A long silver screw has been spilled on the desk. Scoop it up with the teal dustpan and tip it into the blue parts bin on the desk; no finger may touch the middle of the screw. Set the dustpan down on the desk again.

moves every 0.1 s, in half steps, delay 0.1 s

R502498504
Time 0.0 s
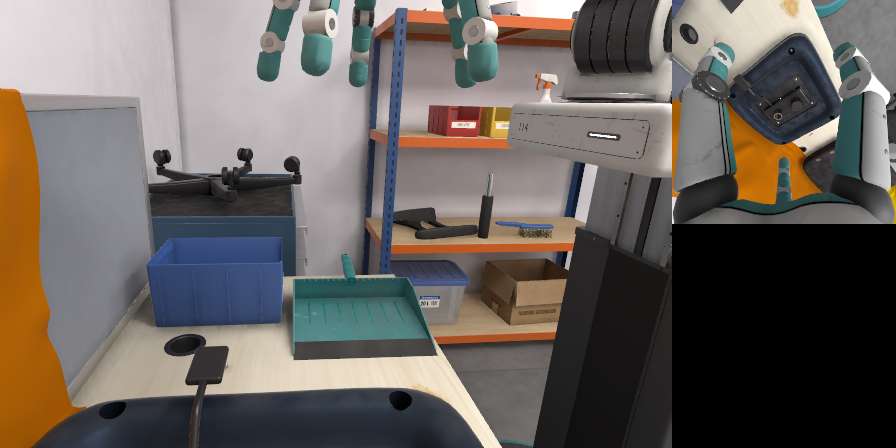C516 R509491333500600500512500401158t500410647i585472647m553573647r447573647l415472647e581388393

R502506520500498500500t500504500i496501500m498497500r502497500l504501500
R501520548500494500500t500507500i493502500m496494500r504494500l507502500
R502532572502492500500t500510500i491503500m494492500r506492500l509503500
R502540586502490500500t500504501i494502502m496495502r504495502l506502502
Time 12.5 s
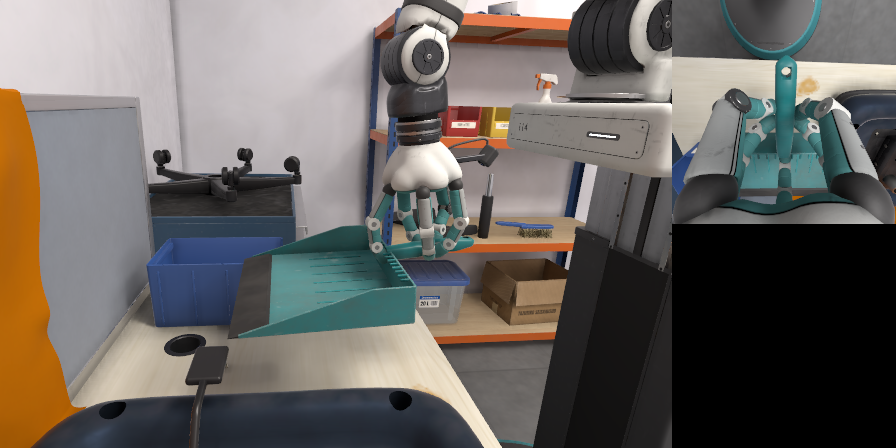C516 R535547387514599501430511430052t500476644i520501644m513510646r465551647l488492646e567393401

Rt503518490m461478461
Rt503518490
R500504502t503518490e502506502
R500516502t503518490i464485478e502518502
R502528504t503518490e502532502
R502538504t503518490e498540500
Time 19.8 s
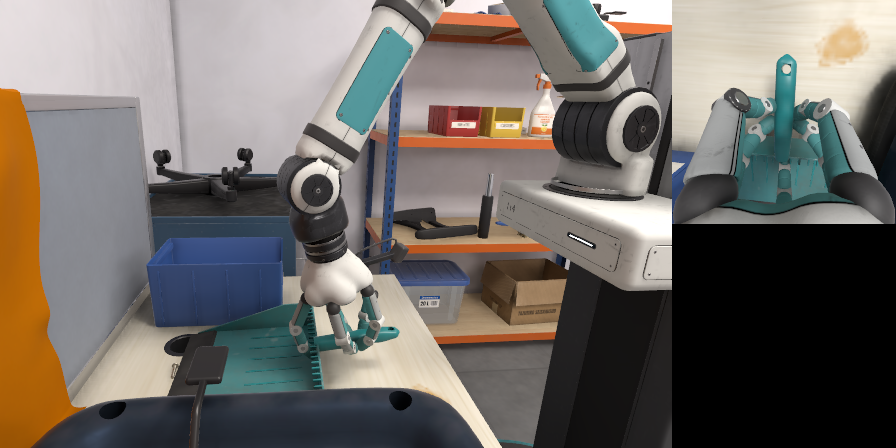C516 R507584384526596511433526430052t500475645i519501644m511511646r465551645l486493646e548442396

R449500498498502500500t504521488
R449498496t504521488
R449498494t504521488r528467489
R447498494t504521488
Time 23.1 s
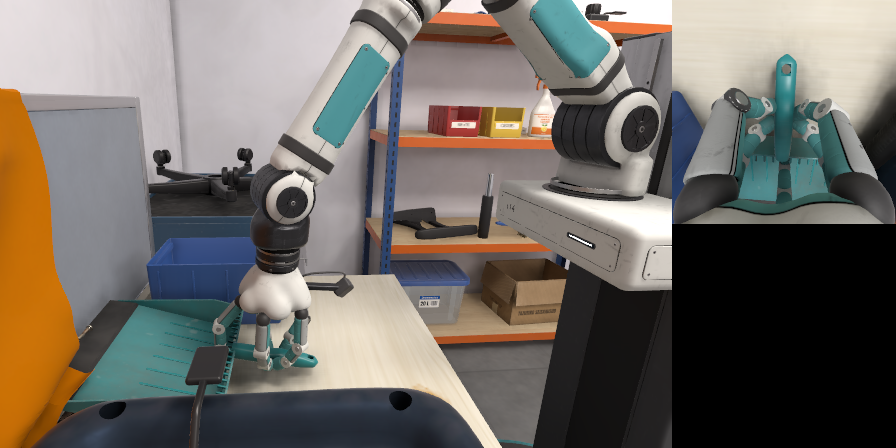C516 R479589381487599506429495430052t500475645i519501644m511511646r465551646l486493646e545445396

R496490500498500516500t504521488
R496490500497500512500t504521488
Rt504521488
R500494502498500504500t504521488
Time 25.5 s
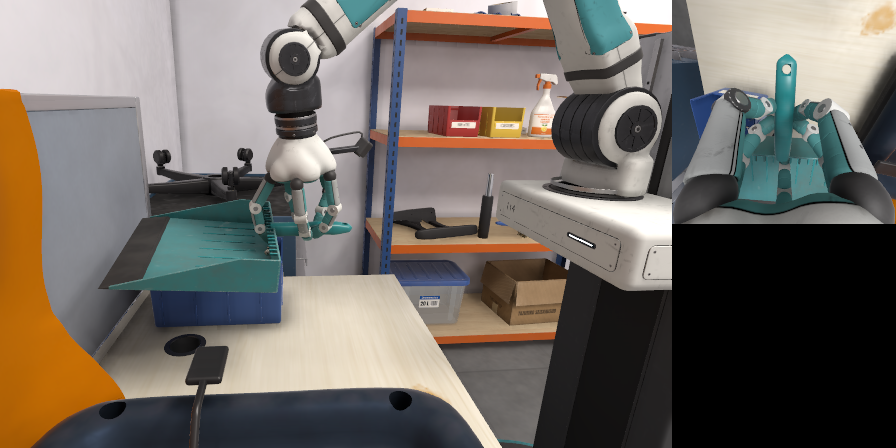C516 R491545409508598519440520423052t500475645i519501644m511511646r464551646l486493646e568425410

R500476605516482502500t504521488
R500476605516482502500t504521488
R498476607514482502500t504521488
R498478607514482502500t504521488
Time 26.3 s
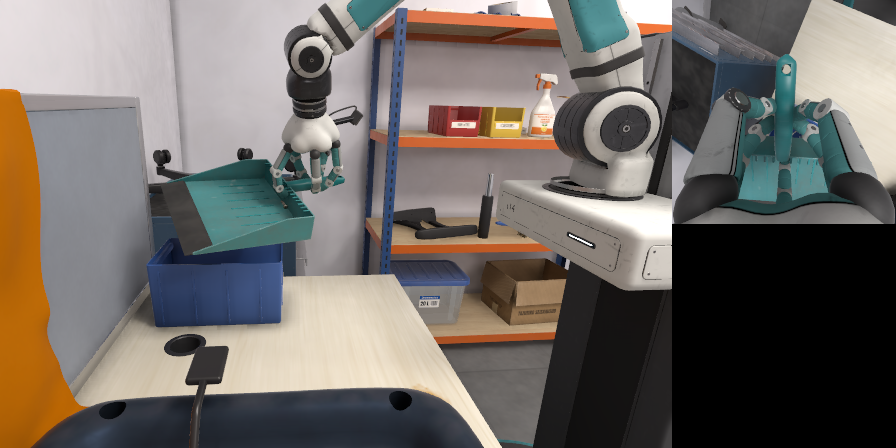C516 R490536453502592540461537416052t500475645i519501644m511511646r465551645l486494646e574423419

R500476605516482502500t504521488
R500476607516482502500t504521489m462477463
R500478607515482504500t504521489
R500478605515482504500t504521488
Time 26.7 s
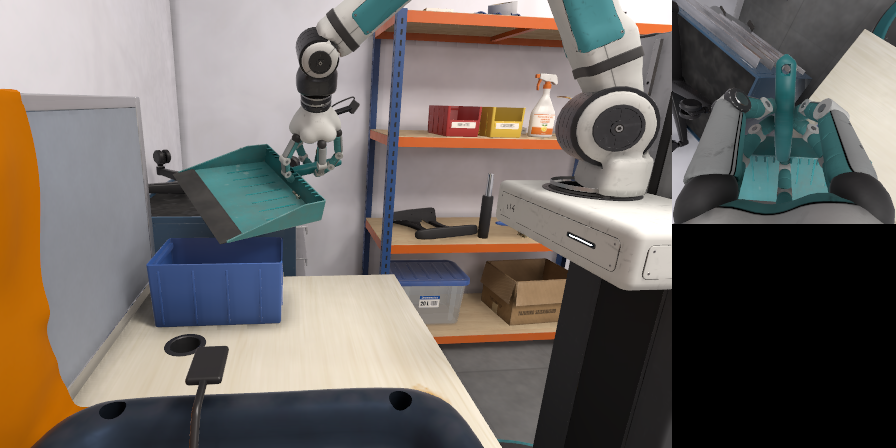C516 R490532477496587550473547416052t500475645i519501644m511511646r465551645l486494646e575422423

R500476605514482502500t504521488
R498478593514484502500t504521488
R498482573510486503500t504521488
R499488544506492503500t504521488
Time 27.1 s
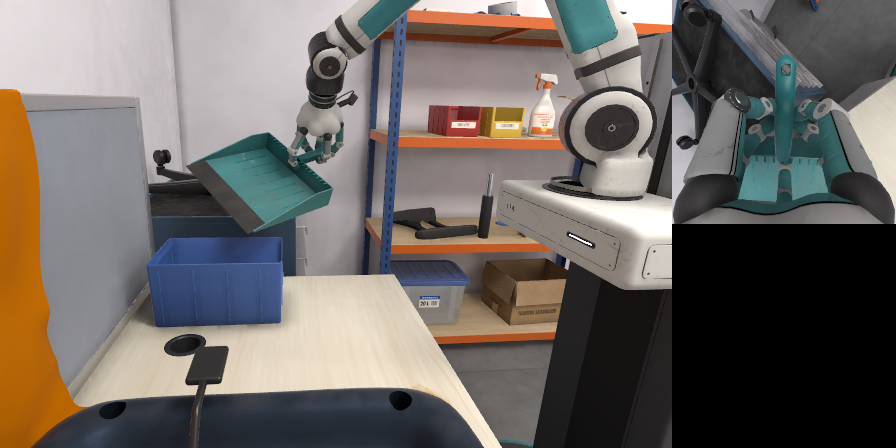C516 R490528498489581557483555418052t500475645i519501644m511511646r465551645l486494646e576423428

R502492518t504521488m462477462r527466488
Rt504521488
Rt504521488
Rt504521489l527535466
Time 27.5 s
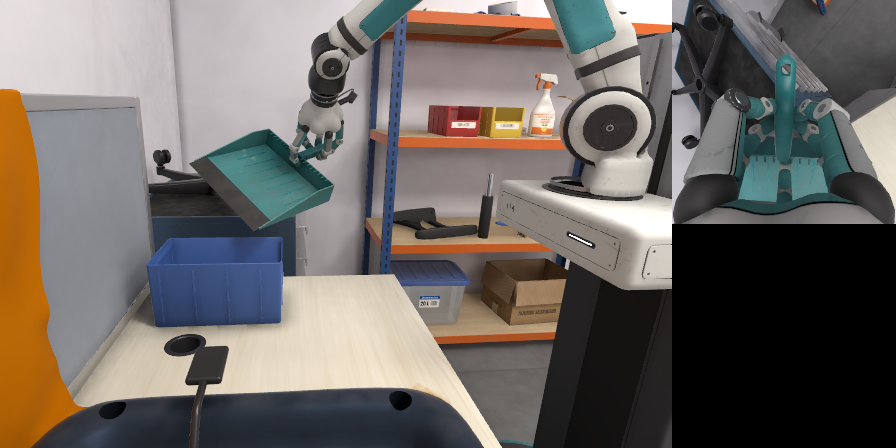C516 R489527502487580559485557419052t500475645i519501644m511511646r465551645l486494646e576423430

Rt504521489
Rt504521488
R502498498t504521488
Rt504521488r526466488
R502498498496498502500t504521488
R502496500t504521488
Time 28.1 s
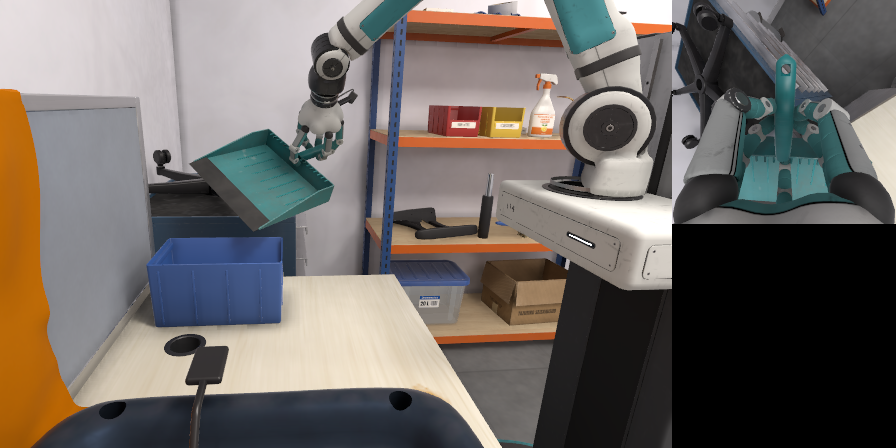C516 R489527502487580559485557419052t500475645i519501644m511511646r465551645l486494646e576423430

Rt504521489
R500492498502500500500t504521489
R490478487509500493500t504521488
R481464474515502486500t504521488
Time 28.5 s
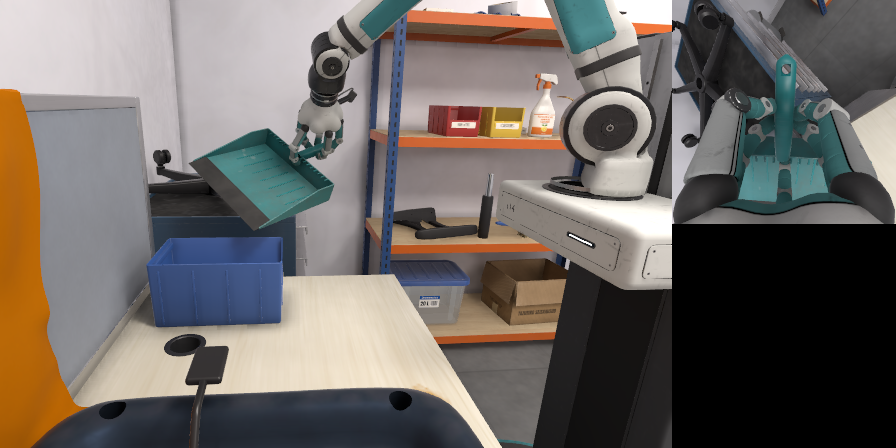C516 R488525501489579561487559421052t500475645i519501644m511511646r465551645l486494646e576423429

R474460467518502484500t504521488
R470464463522500481500t504521489r526466489
R465468460522500479500t504521489
R463472458522500479500t504521488
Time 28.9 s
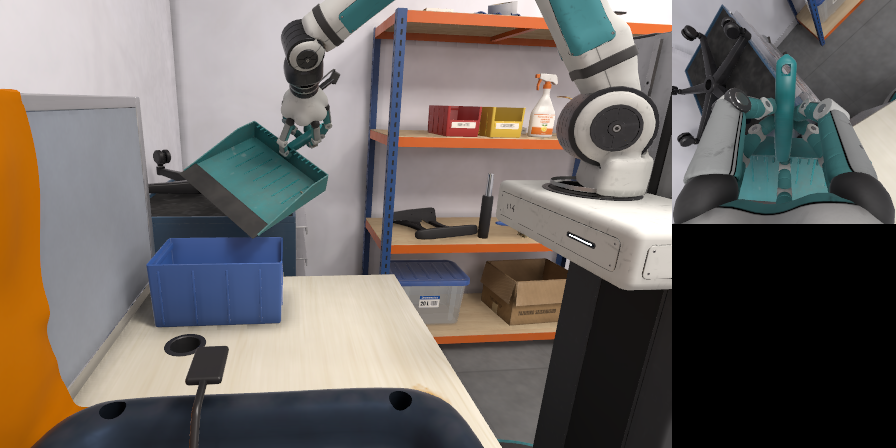C516 R481517493501568573497573432052t500475645i519501644m511511646r465551645l486494646e568426426

R461472456522500481500t504521488
R461470456522500481500t504521488
R463468456522500481500t504521488
R468474461518500484500t504521488
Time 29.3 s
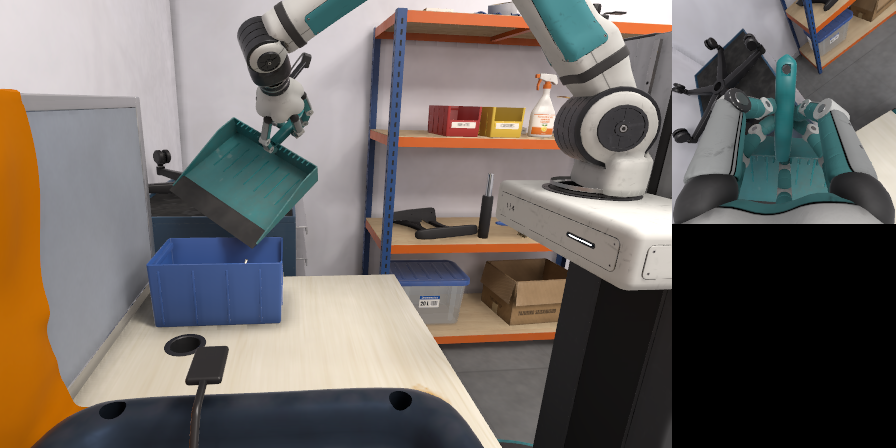C516 R473510484511554584510583445052t500475645i519501644m511511646r465551645l486494646e557432421

R481484478t504521489
R495494494502500500500t504521489
Rt504521488
Rt504521488
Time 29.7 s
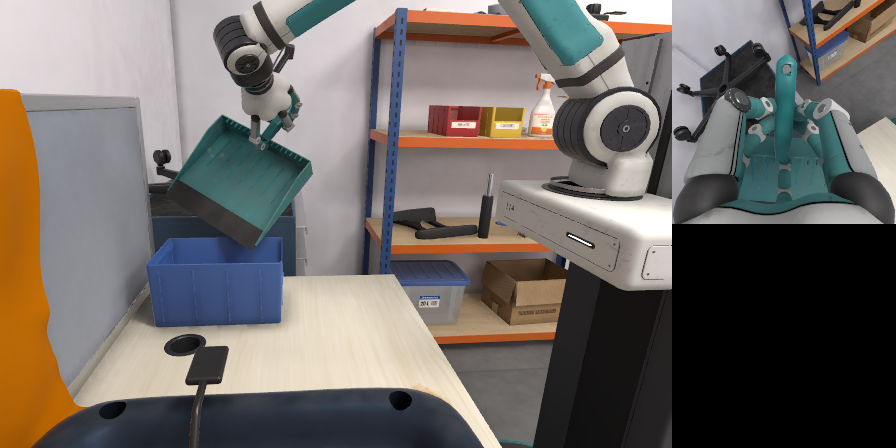C516 R470508481513549586513585449052t500475645i519501644m511511646r465551645l486494646e554434420

Rt504521488
Rt504521488
R502498502t504521488
Rt504521488
Rt504521488
Rt504521488
R502496502t504521488
Rt504521488
R507504511492498503500t504521488
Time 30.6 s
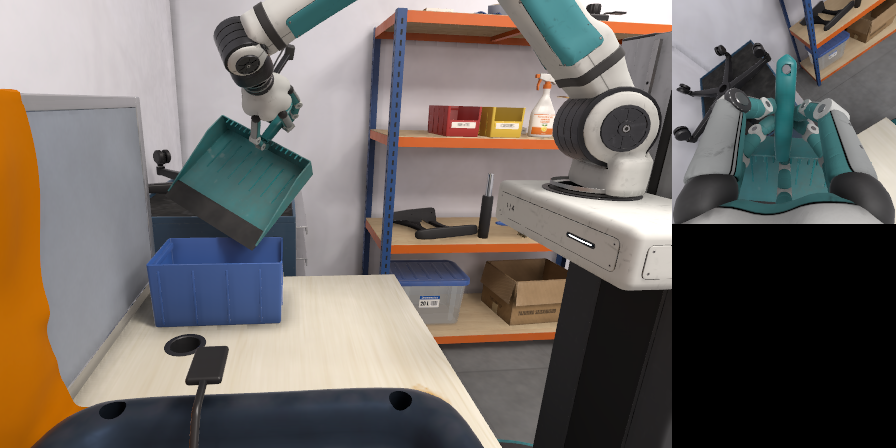C516 R470509481513549586513585449052t500475645i519501644m511511646r464551645l486494646e554434420

R517516526482496504500t504521488
R527524541472494505500t504521488
R530530549467492508500t504521488
R533536545464490506500t504521488
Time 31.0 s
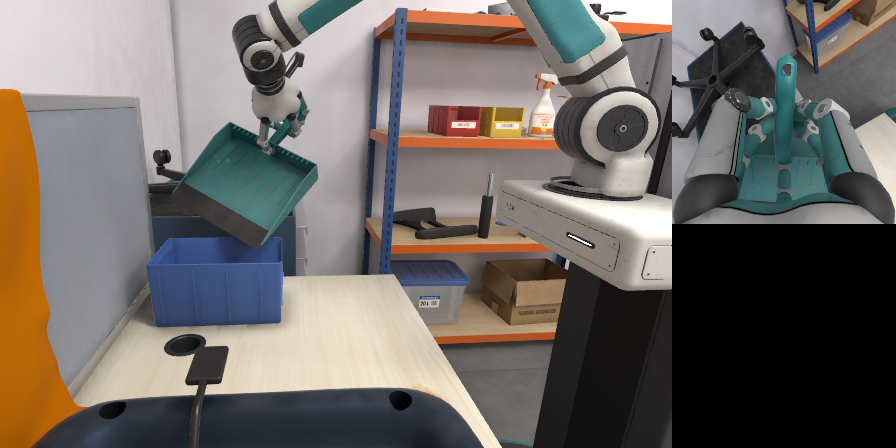C516 R474515489508565576513575435052t500475645i519501644m511511646r464551645l486494646e560430424

R538538534464488504500t504521488
R544540515466484502500t504520488
R550542496468480500500t504520489
R554544476470476497500t504520489
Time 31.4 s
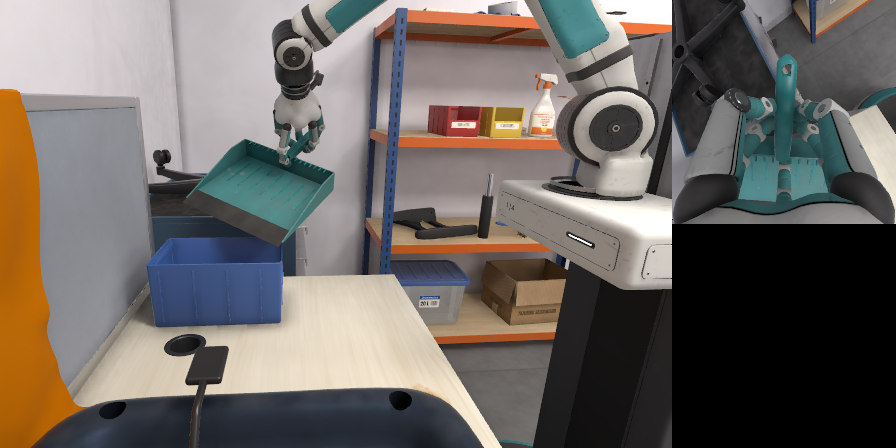C516 R483525492499582558522556420052t500475645i519502644m511511646r464551645l486494646e569426428

R556546460473474495500t504520489
R558546447477472493500t504520489
R560546441477470493500t504520489
R559544437477470493500t504520489
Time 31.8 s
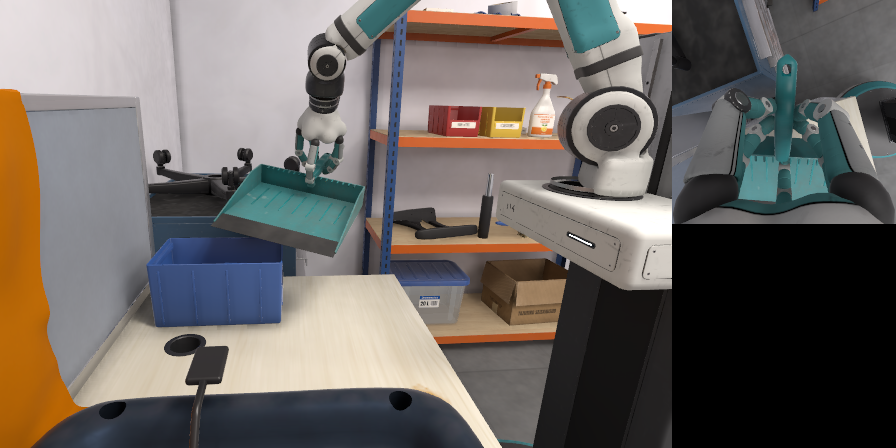C516 R495536480493591542542540419052t500475645i519502644m511511646r464551646l486494646e579421426

R559544435479468490500t504520489
R557552437479470490500t504520489r527466489
R554560440479472492500t504520489
R543574455483478494500t504520489
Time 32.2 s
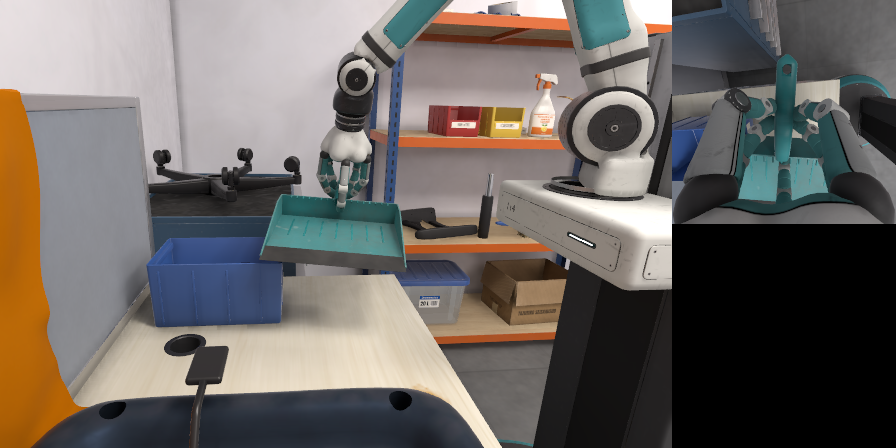C516 R507549466491596526562526426052t500475645i519502644m511511646r464550646l486494646e584420424

R527592473489486495500t504520489
R513604487t504520489
R506606495496498500500t504520489
R502596500t504520489r528467489
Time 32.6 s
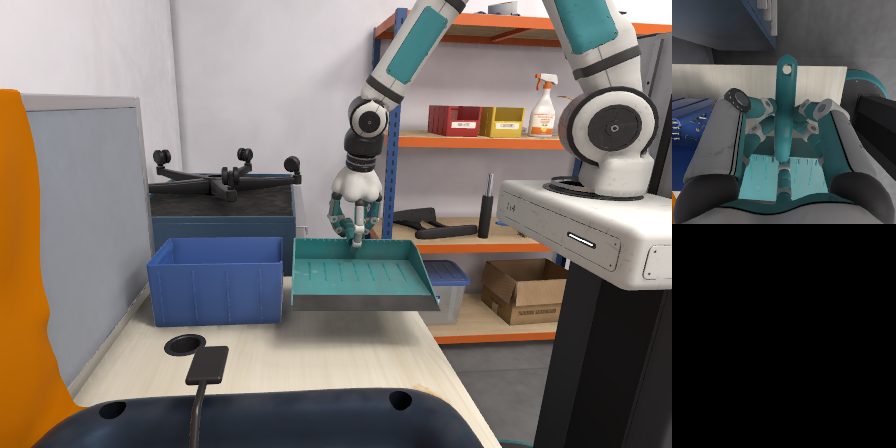C516 R511571462492597522568522430052t500475645i519502644m511511646r464550646l486494646e570426429

R502582500t504520489
R504562500t504520489
R504542500t504520489
R504522500t504520489
